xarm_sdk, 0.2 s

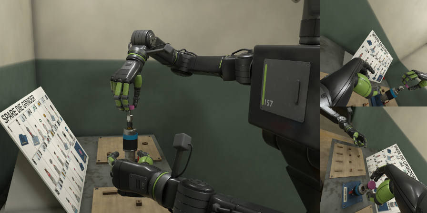R 435 -267 227, -1 -1 -100, 74 67 -2, 39, tips 15 20 124, 24 74 125, 6 74 125, -10 40 66, -22 39 60. L 498 -25 162, -18 -98 0, -98 18 0, 25, tips 15 -19 124, 15 -74 125, 7 -43 74, -10 -40 66, -21 -39 59. Base. Camera 651 616 415, -33 -92 -20, -94 33 2
right.set_servo_cartesian([435.2, -267.5, 227.4, -179.0, -0.2, 132.3])
right.set_gripper_position(345)
right.move_thumb(15.3, 19.7, 124.2)
right.move_index(23.9, 73.7, 125.5)
right.move_middle(6.2, 73.8, 124.9)
right.move_ring(-9.7, 39.7, 66.2)
right.move_little(-21.7, 39.2, 59.6)
left.set_servo_cartesian([498.3, -25.4, 162.3, 31.1, -89.8, 48.3])
left.set_gripper_position(218)
left.move_thumb(15.0, -19.2, 124.3)
left.move_index(14.8, -74.4, 125.4)
left.move_middle(6.6, -43.2, 73.9)
left.move_ring(-9.9, -39.9, 65.9)
left.move_little(-21.2, -39.4, 59.1)
base.move(0.0, 0.0, 0.0)

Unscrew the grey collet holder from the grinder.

right.set_servo_cartesian([435.7, -266.1, 228.1, -179.2, -0.3, 108.0])
right.set_gripper_position(347)
right.move_thumb(15.4, 19.8, 124.2)
right.move_index(23.9, 73.8, 125.5)
right.move_middle(6.2, 73.6, 124.9)
right.move_ring(-9.8, 39.8, 65.7)
right.move_little(-21.5, 39.3, 59.0)
left.set_servo_cartesian([498.4, -25.6, 162.3, 31.8, -89.8, 47.5])
left.set_gripper_position(216)
left.move_thumb(14.9, -18.5, 124.3)
left.move_index(14.9, -75.0, 125.6)
left.move_middle(6.6, -43.2, 74.0)
left.move_ring(-9.9, -39.8, 65.9)
left.move_little(-20.9, -39.5, 59.1)
